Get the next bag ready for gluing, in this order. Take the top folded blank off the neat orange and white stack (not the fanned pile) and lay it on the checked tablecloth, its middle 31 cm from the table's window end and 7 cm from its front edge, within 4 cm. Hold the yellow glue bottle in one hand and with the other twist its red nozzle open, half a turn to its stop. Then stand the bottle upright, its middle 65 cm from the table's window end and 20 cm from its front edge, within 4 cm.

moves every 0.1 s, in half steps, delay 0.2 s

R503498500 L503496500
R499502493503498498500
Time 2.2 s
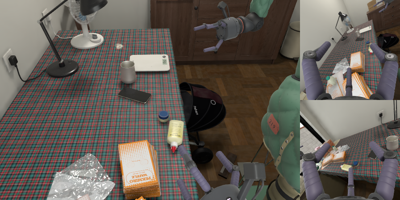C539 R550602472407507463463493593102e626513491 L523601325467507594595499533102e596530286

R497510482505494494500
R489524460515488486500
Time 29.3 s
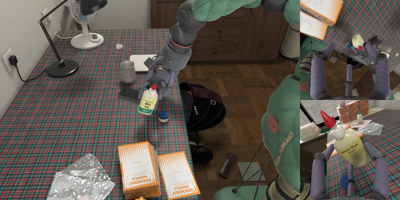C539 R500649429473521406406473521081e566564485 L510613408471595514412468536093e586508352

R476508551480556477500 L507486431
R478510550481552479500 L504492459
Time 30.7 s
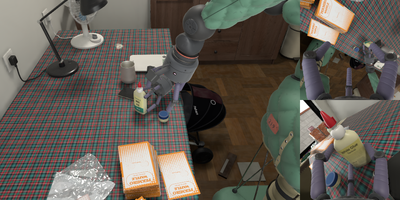C539 R492664447431515429428500570081e571574491 L512610390471595514412468536102e590504340

hold
hold
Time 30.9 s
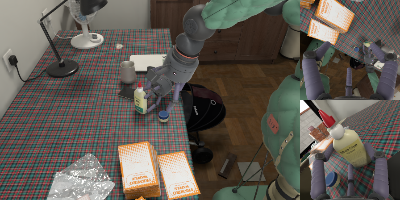C539 R492664446431516429428500570081e571575491 L512610390471595514412468536102e590504340

R503496498500500500510
R505494496500500500512
hold
R503490498500500500516
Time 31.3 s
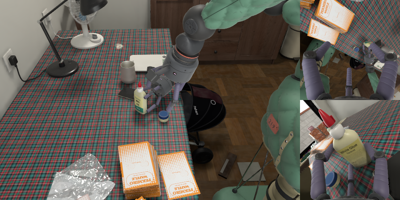C539 R492664446431516429428500570081e571575491 L512610390471595514412468536102e590504340

R504490499
R507488502500500500504
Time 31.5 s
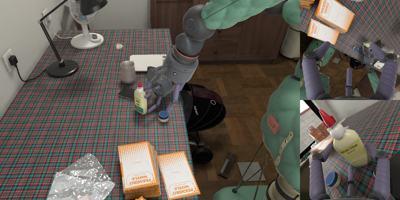C539 R492664446431516429428500570093e571575491 L512610390471595514412468536102e590504340

R513484510
R520478520
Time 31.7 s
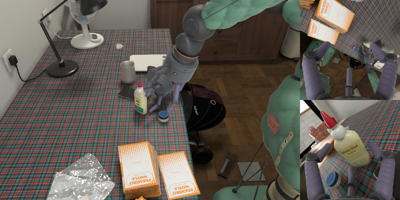C539 R492663446431516429428500570099e571574491 L512610390471595514412468536102e590504340

R530470532
R537462542
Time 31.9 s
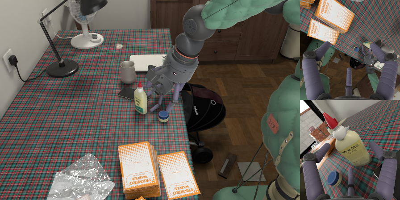C539 R493662447431516429428500570101e571573492 L512610390471595514412468536102e590504340

R542446548
R545430551
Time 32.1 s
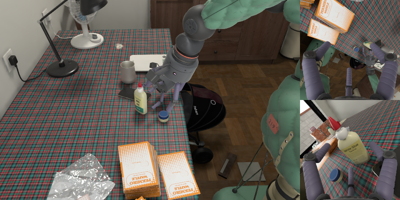C539 R495660450431516429428500570101e573571493 L512610390471595514412468536102e590504340

R544412550
R542406548
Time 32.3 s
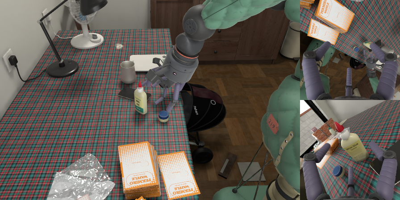C539 R499656454431516429428500570101e576568496 L512610390471595514412468536102e590504340

R533414540
R526434530
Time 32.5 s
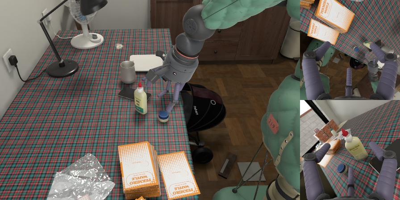C539 R502649459431516429429500570101e579561498 L512610390471595514412468536102e590504340

R515458516
hold
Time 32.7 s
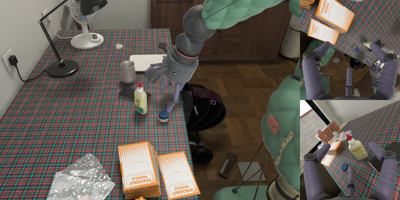C539 R505643462431516429429500570101e583554500 L512610390471595514412468536102e590504340

hold
hold
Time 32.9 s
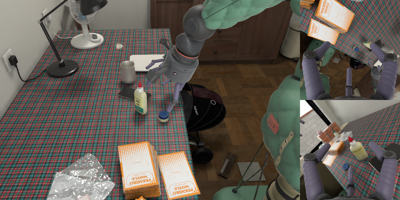C539 R506640464431516429428500570101e585551501 L512610390471595514412468536102e590504340

hold
hold
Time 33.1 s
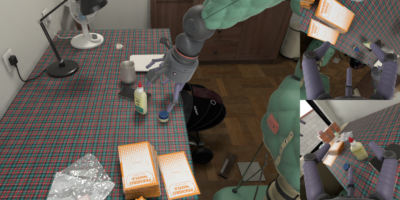C539 R506639464431516429428500570101e585550501 L512610390471595514412468536102e590504340

hold
hold
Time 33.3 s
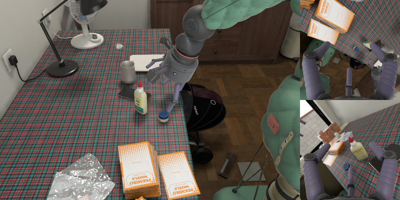C539 R506639464431516429428500570101e585550501 L512610390471595514412468536102e590504340

hold
hold
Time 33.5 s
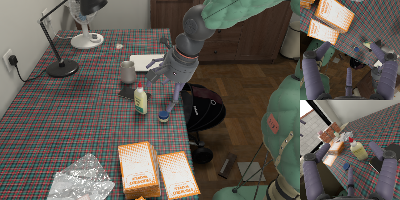C539 R506639464431516429428500570101e585550501 L512610390471595514412468536102e590504340

hold
hold
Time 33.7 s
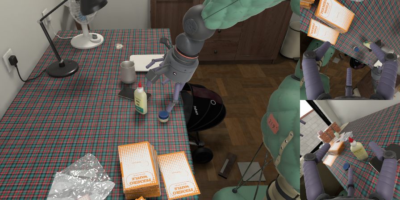C539 R506639464431516429428500570101e585550501 L512610390471595514412468536102e590504340

done
